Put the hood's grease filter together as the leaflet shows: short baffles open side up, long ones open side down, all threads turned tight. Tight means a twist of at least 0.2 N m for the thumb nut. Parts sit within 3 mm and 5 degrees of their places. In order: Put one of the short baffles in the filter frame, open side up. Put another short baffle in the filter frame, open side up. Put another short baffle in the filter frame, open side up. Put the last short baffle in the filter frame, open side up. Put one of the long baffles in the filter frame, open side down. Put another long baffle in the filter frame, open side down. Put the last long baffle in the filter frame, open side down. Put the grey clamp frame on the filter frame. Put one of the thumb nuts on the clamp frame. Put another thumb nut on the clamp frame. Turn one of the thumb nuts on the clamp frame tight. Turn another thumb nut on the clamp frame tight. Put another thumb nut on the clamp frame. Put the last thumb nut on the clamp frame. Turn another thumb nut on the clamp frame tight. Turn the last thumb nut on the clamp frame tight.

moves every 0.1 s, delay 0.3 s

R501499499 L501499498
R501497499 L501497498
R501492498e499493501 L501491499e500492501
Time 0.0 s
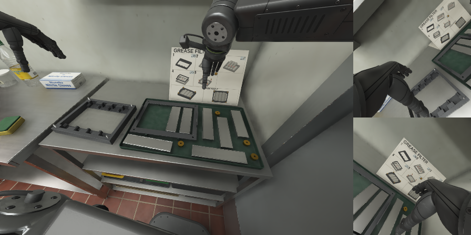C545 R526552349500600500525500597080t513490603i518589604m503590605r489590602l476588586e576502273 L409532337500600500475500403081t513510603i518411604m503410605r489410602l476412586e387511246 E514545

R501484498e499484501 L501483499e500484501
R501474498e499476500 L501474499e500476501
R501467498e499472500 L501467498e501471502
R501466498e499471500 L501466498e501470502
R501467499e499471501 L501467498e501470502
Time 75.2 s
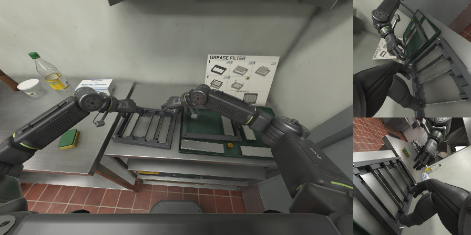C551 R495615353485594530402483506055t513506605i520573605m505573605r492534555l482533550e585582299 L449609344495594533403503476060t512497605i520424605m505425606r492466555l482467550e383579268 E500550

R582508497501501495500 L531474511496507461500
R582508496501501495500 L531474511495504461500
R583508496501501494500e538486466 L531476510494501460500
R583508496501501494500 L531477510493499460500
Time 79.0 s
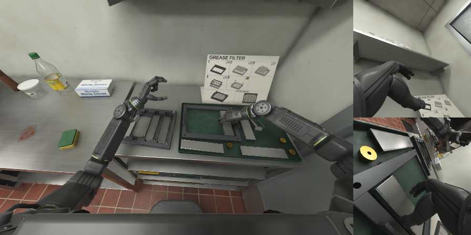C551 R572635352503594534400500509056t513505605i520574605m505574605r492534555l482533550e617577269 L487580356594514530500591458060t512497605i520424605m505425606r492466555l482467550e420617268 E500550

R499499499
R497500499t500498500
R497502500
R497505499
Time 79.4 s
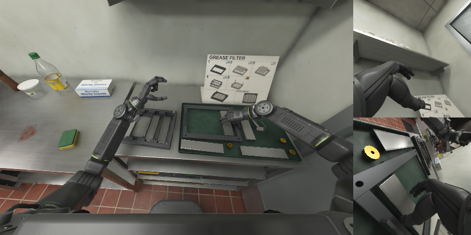C551 R573635351503594534400500509055t513506605i520574605m505574605r492534555l482533550e617577268 L487580356594514530500591458060t512497605i520424605m505425606r492466555l482467550e420617268 E500550

R498507499e498501504
R499508499t500502500i500497500m500497500
Rt500504500i500495500m500495500
R500503499i500495500m500495500
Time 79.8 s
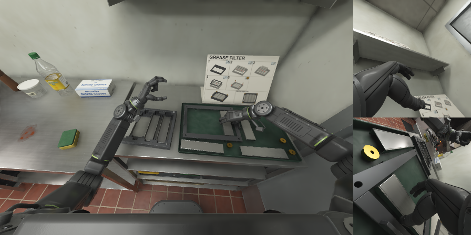C551 R573636352503594534400500509056t513505605i520574605m505574605r492534555l482533550e617578269 L487580356594514530500591458060t512497605i520424605m505425606r492466555l482467550e420617268 E500550

Rt500504500i500495500m500495500
Rt500499500i500495500m500495500
Rt500503500i500498500m500498500
Rt501513499i500495500m500495499r500500499l500500499
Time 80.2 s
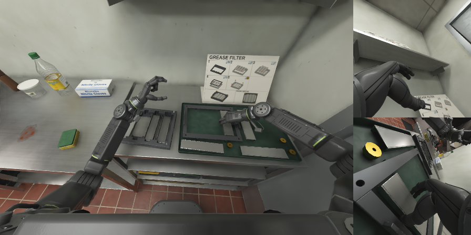C551 R572638352503594534400500509049t513508605i520570605m505570605r492534555l482533550e617578269 L487580356594514530500591458060t512497605i520424605m505425606r492466555l482467550e420617268 E500550

Rt502523497i499493499m500492498r500500497l501500498
Rt502525496i499490499m500491497
Rt502525495i499488498m500488497l501500498
R499498499r500500498l500500498
R499494499r500500498
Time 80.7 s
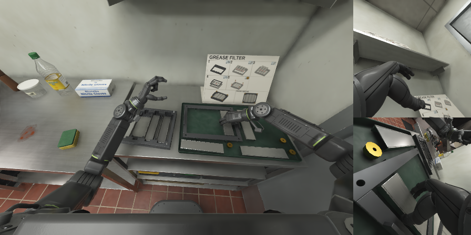C551 R572638352503594534400500509045t513509605i520567605m505567605r492534554l482533549e617578269 L487580356594514530500591458060t512497605i520424605m505425606r492466555l482467550e420617268 E500550

R499487499m499488497r500500498l500500498
R499475499
R498464499500500501500r500500498l500501498
R492456498500500504500
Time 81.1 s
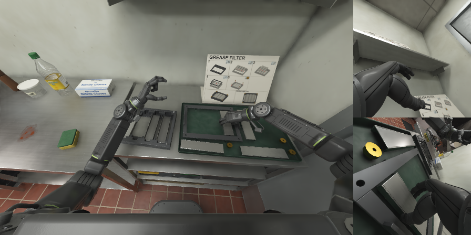C551 R572638352503594534400500509044t513510605i520567605m506567605r492534551l482533546e617578269 L487580356594514530500591458060t512497605i520424605m505425606r492466555l482467550e420617268 E500550

R483453498500499510500
R469453497500499519500i499487498r500501498l500501499
R455454497499498528500
R445456497499499534500e494509505
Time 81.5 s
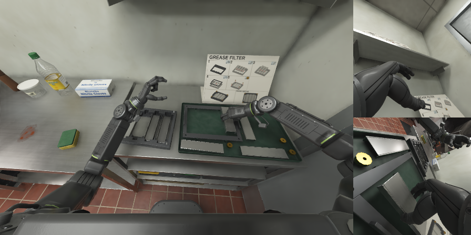C551 R572629352502594534400499509044t513510605i520567605m505567605r492534549l482534544e618574268 L487580356594514530500591458060t512497605i520424605m505425606r492466555l482467550e420617268 E500550

R440457497498499537500
R441459497497501537500
R443462496495502537500t501524495r500501499l500500499
R444464496494503537500
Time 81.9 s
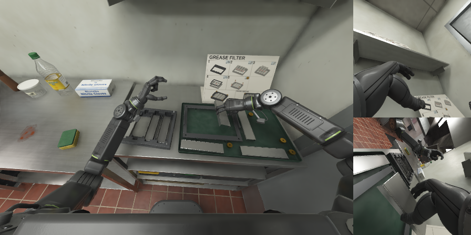C551 R557613351474591533405470508044t513510605i520567605m505567605r492534548l482535543e618575268 L487580356594514530500591458060t512497605i520424605m505425606r492466555l482467550e420617268 E500550

R444464496492504538500
R443465497491505539500e471547504
R443465496489506539500e461557501
R444466496488507538500e454560499
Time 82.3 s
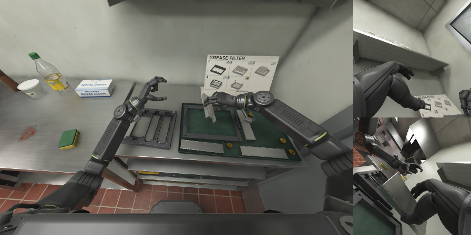C551 R541602350445578531421440511044t513510605i520567605m505567605r492535547l482535543e615581270 L487581356594514530500591458060t512497605i520424605m505425606r492466555l482467550e420617268 E500550

R445466496487508538500e448559496
R447467496487509537500e443555495
R449469496487509535500
R458474496489507529500
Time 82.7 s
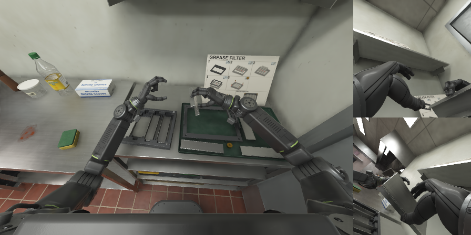C551 R520589349417549527456413525044t513510604i520567605m505567605r492535547l482535542e605596271 L487581356594514530500591458060t512497605i520424605m505425606r492466555l482467550e420617268 E500550

R468480497491505522500
R481488498495503513500
R491494498497502507500
R497497498
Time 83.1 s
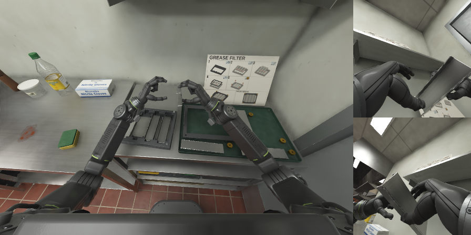C551 R504580349407521530492408539044t513510604i520567605m505567605r492535547l482535542e589611269 L487581356594514530500591458060t512497605i520424605m505425606r492466555l482467550e420617268 E500550

hold
hold
hold
B500501500
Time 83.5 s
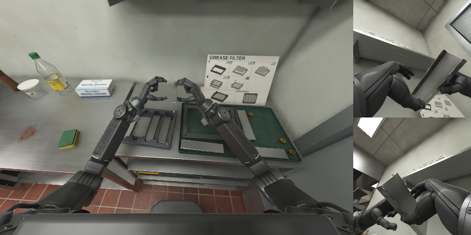C551 R501577349406515531500410543044t513510604i520567605m505567605r492535547l482535542e582616269 L487581356594514530500591458060t512497605i520424605m505425606r492466555l482467550e420617268 E500550

B498506497
B494517493
R498499498 B489530487
B484542482
B481551479
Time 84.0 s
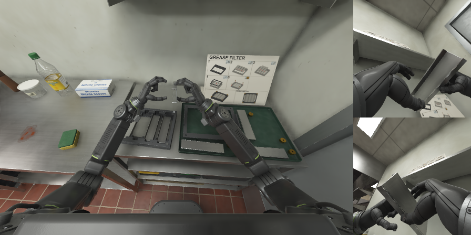C551 R501577349406514532501410543044t513510604i520567605m505567605r492535547l482535542e581616268 L487581356594515530500591458060t512497605i520424605m505425606r492466555l482467550e420617268 E500550

B479557476
B479561474
B479562474
B479560475
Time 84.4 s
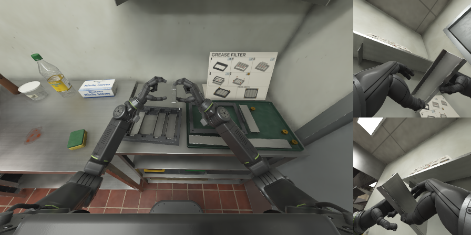C550 R500577349406514531500409542044t513510604i520567605m505567605r492535547l482535542e584616271 L487580355594514531500591458060t512497605i520424605m505425606r492466555l482467550e422617268 E500550

L500499499 B480554477
B483547480
B486538484
B490527488
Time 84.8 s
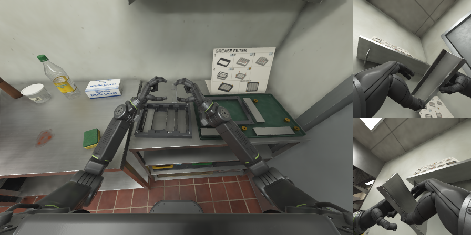C551 R501577349406515532500410543044t513510604i520567605m505567605r492535547l482535542e585616270 L487581356594514530500591458060t512497605i520424605m505425606r492466555l482467550e423617269 E500550

B495514494
hold
hold
hold
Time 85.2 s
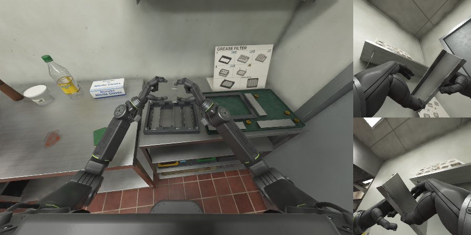C550 R501577349406515532500409543044t513510604i520567605m505567605r492535547l482535542e584616270 L488580356594514530500591458060t512497605i520424605m505425606r492466555l482467550e423617269 E500550

hold
hold
hold
hold
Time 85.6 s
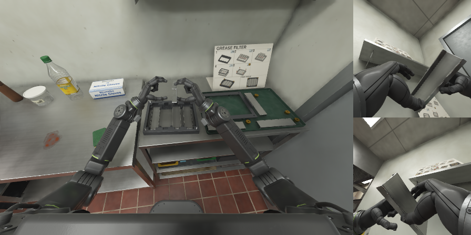C551 R501577349406514532501410543044t513510604i520567605m505567605r492535547l482535542e581616268 L487581356594515530500591458060t512497605i520424605m505425606r492466555l482467550e420617268 E500550

hold
hold
hold
hold
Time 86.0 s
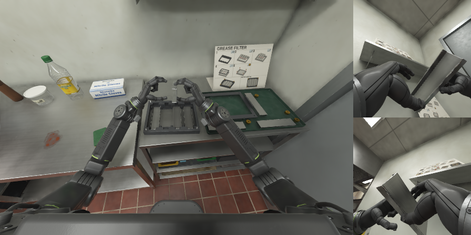C551 R501577349406515532500410543044t513510604i520567605m505567605r492535547l482535542e582616269 L487580356594514530500591458060t512497605i520424605m505425606r492466555l482467550e420617268 E500550

L506500499
L512500499500499499500
L520500499
L523499498
L521499498
L516499498t500498500i500503500m500503500
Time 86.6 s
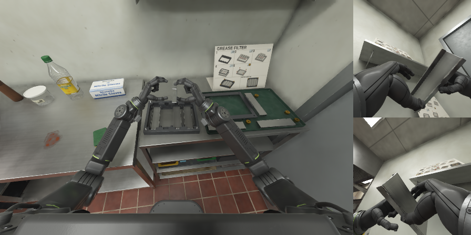C551 R501577349406515532500410543044t513510604i520567605m505567605r492535547l482535542e582616269 L488581356594514531500591458060t512497605i520424605m505425606r492466555l482467550e421618268 E500550

Lt500496500i500505500m500505500
L505500499t500496500i500505500
L502499499t500496500i500505500m501505500
Lt500496500i500505500m501505500
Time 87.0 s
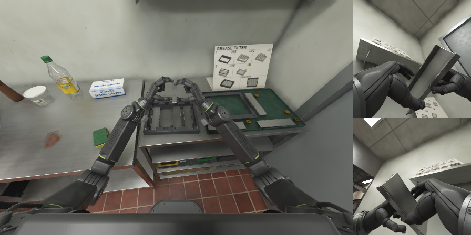C551 R501577349406514532500410543044t513510604i520567605m505567605r492535547l482535542e582616269 L495581356594513531501591458060t512497605i520425605m505425606r492466555l482467550e425619269 E500550

Lt500496500i500505500m500505500
Lt500496500i499500500m500500499
Li500502500m500502499
Lt501487499i499506500m500507499r500500498l500499498
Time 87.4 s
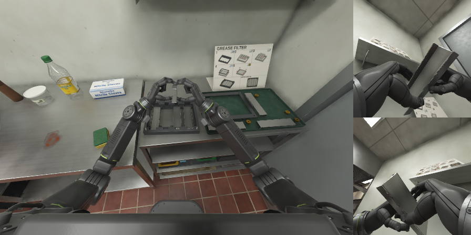C551 R501577349406514532500410543044t513510604i520567605m505567605r492535547l482535542e582616269 L496581356594513531501591458048t512492605i520431605m506431606r492466555l482467550e426619269 E500550

Lt502480497i499511499m500512498l501500498
Lt502478496i499512498m500512497r500500497
Lt502477496i499513498m500513497l501499498
Rt500519497i499491499m500492498 Lt501477496r500500498l501500498
Rt500506500i500497500m500497500 Lr500500498
Rt500499500i500501500m500501500 Lr500500498l500500498
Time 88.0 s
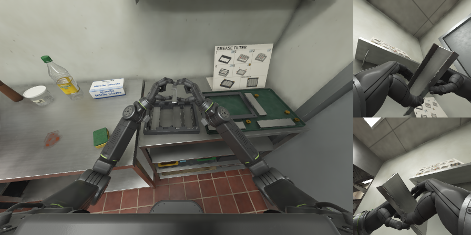C551 R501577349406514532500410543044t513510604i520567605m505567605r492535547l482535542e582616269 L496581356594514531501591458045t513490605i520433605m506433605r492466553l482467548e426619269 E500550

Rt500499500
Rt500499500i500502500m500502500 Lm499512497r500500498l500500498
Rt500499500i500503500m500503500
Rt500496500i500506500m500506500r500500501l500500501
Rt500494500i500507500m500507500r500498503 Lr500499498l500499499
Rt500496500i500505500m500505500r500499505l500499503
Rt500499500l501497504
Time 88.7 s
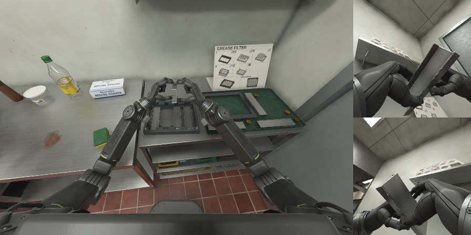C551 R501577349406514532500410543051t512506605i520570605m505570605r492535547l482535542e582616269 L496581356594514531501591458045t512490605i520433605m505433605r492467549l482467544e426619269 E500550

R501499499r500500502l501498505
R505499499r500501503l500500503
R512500499l500501502 L499499499
R522501499500499498500l500500502 L495500499
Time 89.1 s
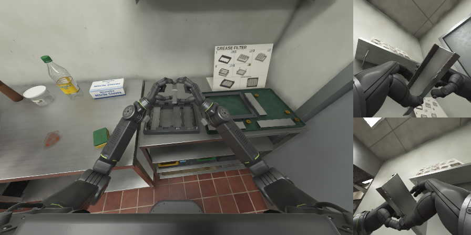C551 R501577349406514532500410543061t512502605i520575605m505575605r492534551l482533546e582616269 L496581356594514531501591458045t512490605i519433605m505433605r492466548l482466544e426619269 E500550

R531503499499497496500t500503500i500497500m500497500r500499502e520493493 L491501499501500501500
R537507499497493489500i500498500m500498500 L486504501502502505500
R539513500495489482500t501511500i500495500m500495499r500499500l500500499 L485508503504504510500
R540519501493485473500t500501500i500499500m500499500r500500501l501500500 L486514507507507518500
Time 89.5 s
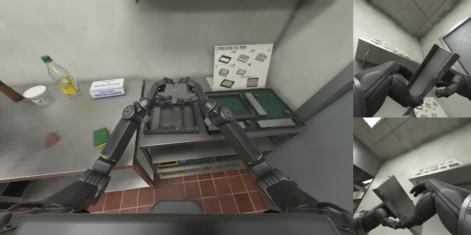C551 R504577349406515531500409543060t512502605i520575605m505576605r492535554l482533549e584615268 L496581356594514531501591458045t512490605i519433605m505433605r492466548l482466543e426619269 E500550

R540523502491481468500t500509500i500495500m500495500r500500499 L489521510509510525500e474473526
R541524502490481465500t500498500i500501500m500500501r500500501l500500501 L492524512511511530500
R540525502489482464500t500498500 L492525513511511532500
R538524501489488464500i500502500m500502500 L493525513511510533500
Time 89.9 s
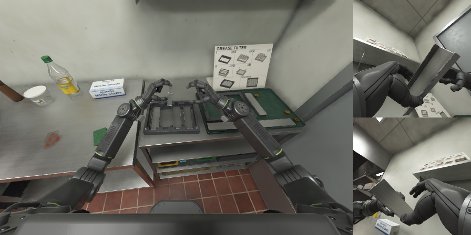C550 R516582349408535519477414546050t513509605i520572605m505572605r492534555l482533549e596607269 L491584357593523528488592463045t512490605i519433605m505433605r492466548l482466543e422616271 E500550

R536524500489495464500 L493526512511509535500
R535523499489503464500 L495527512511508536500
R534523499489509464500 L495527511512507537500
R533523499490512463500 L496526511511506536500t503476495r500499499l500499499
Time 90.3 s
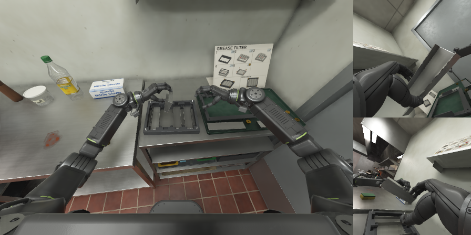C551 R529592348426567497440436547052t513507605i520572605m505572605r492534556l482533550e607590274 L489593361584550522454586477045t512490605i519433605m505433605r492466548l482466543e415607280 E500550

R532524499490514463500 L496525510511504535500
R531524499492516464500 L497525510511502535500e497472519
R531524499493518466500 L497525510511500535500e498473518
R531523499497522469500 L497525510512499535500
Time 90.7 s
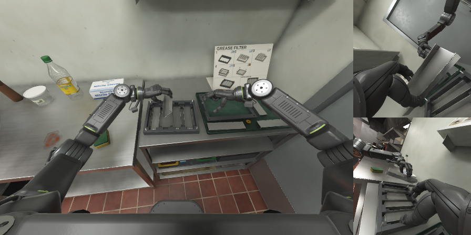C551 R539599348452588493426464557052t513507605i520572605m505572605r492534556l482533550e613577275 L488602364564573524426567490045t512490605i519433605m505433605r492465547l482466543e412598288 E500550

R530523498502526473500 L497525509511498534500
R529522498506529476500 L498526508510498531500
R529522498509531477500 L499527507509498528500
R529524498511533477500 L499527505507498520500
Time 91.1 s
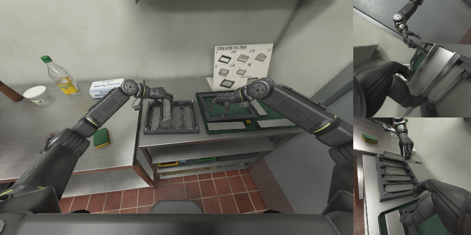C551 R551609348489599490433500574052t513507605i520572605m505572605r492534556l482533550e615571275 L486612369529589534405532498045t513490604i519433605m505433605r492465547l482465543e411590293 E500550

R529525498512534477500 L499526503505499513500t500476496r499499500
R527525499512532479500e494511505 L499523501
R523525499511528481500 L499518499501500503500
R517526499508520486500
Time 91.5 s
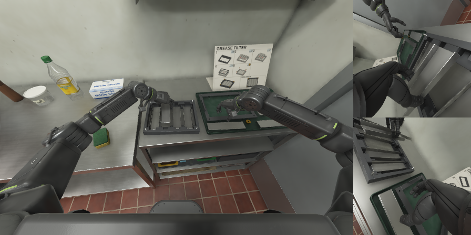C551 R561616348513599498462507592052t513507605i520572605m505572605r492534556l482533550e617570273 L484621372502590543400504498045t513490604i519433605m505433605r492465547l482465543e413586297 E500550

R510527498505513491500 L500505498
R505525498502507495500 L500501499
R502519499
R500512499
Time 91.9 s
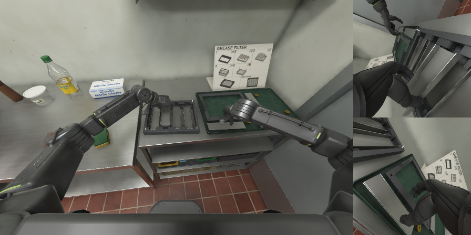C551 R569624348531595502491501600052t513507605i520572605m505572605r492534556l482533550e616573274 L484626372499590544400500498045t512490605i519433605m505433605r491464547l482465543e415587297 E500550

hold
hold
hold
hold
